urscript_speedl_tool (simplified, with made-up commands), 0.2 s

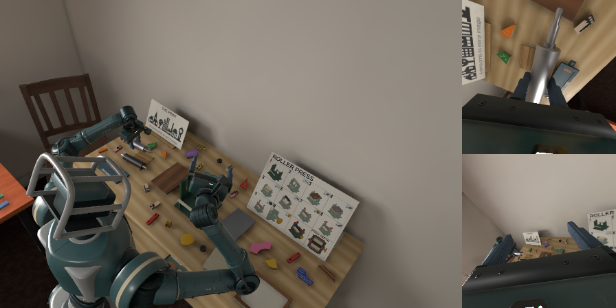R -21 800 768, 7 7 99, 95 30 -9, 110. L -403 1116 1202, -4 98 19, -51 14 -85, 35. Base. Camera 1298, 3 69 72, 100 -5 0

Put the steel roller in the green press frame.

right: speedl(in_tool([0.000, 0.000, 0.000, 0.00, 0.00, 0.00]), a=5)
right: rq_move(0)
left: speedl(in_tool([0.000, 0.000, 0.000, 0.00, 0.00, 0.00]), a=5)
left: rq_move(255)
set_base([-0.004, -0.147, 0.07])
